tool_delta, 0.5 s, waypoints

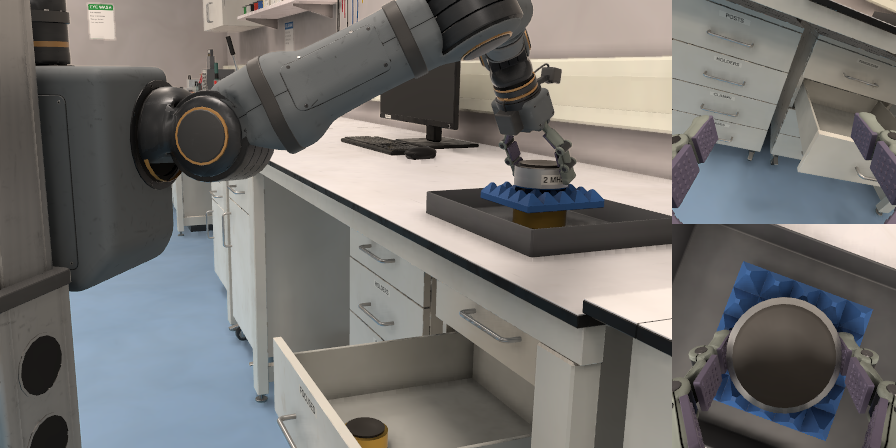R 334 164 1147, 39 87 31, 62 0 -79, 82. L -411 364 1467, 96 7 26, 27 -33 -91, 106. Camera 1145, 0 21 98, 100 0 0

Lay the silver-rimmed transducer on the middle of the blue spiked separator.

R499500502500500500524 L500500500
